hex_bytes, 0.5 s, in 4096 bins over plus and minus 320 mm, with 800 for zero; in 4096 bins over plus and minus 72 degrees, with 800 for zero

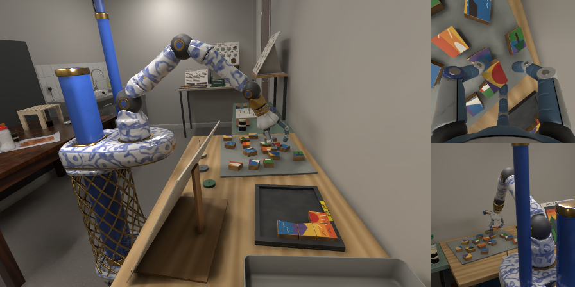R 248 354 911, 46 89 -2, 39 -22 -89, 49, tips 0 -35 147, 23 13 145, -31 19 147. Base. Camera 448, -2 35 94, 100 6 0

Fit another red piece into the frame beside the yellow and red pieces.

670AD981C800800800C328008008008098058017F3805801800800800
